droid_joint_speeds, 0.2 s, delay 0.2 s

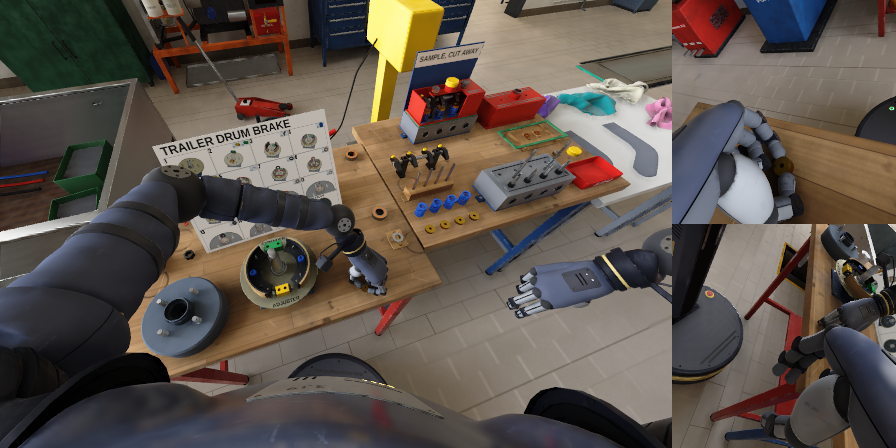R joints 76 97 -100 115 121 -66 -97, 290 -379 986, 0 0 -100, -18 98 0, 36, tips 15 21 124, 24 72 126, 6 72 125, -10 40 66, -21 39 59. L joints 70 15 -111 87 110 -43 -54, 351 -55 855, -16 7 -98, 39 92 0, 7, tips 17 -31 106, 18 -61 108, 6 -43 75, -10 -40 66, -21 -39 59. Torso joints 801. Base. Head 4 56. Camera 121 5 1501, 56 4 -83, 7 -100 0

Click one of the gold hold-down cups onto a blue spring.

[0.00, 0.00, 0.00, 0.00, 0.00, 0.00, 0.00, 0.62, 0.000, 0.000, 0.000, 0.000, 0.000, 0.000, 0.000, 0.000, 0.000, 0.000, 0.000, 0.000, 0.000, 0.000, 0.000, 0.02, 0.00, -0.03, 0.01, 0.03, 0.02, -0.01, 0.97, 0.003, -0.011, -0.009, 0.001, 0.007, -0.011, 0.000, 0.000, -0.016, 0.000, -0.002, -0.010, 0.002, -0.002, -0.010, 0.001, 0.000, 0.000, 0.00, 0.00, 0.00]
